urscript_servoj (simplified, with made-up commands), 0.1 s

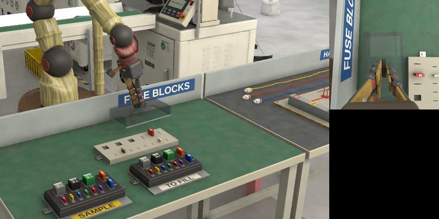R joints -26 -25 50 99 19 55 -92, 374 250 104, -7 26 -96, 96 29 1, 11. Torso joints 47. Base. Camera 2072 -308 848, -85 33 -40, 35 93 2
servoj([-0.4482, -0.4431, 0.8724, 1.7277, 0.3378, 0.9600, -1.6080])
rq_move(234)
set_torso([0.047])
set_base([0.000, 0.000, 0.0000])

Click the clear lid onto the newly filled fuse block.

servoj([-0.4097, -0.3810, 0.8183, 1.6411, 0.3258, 1.0505, -1.6063])
rq_move(254)
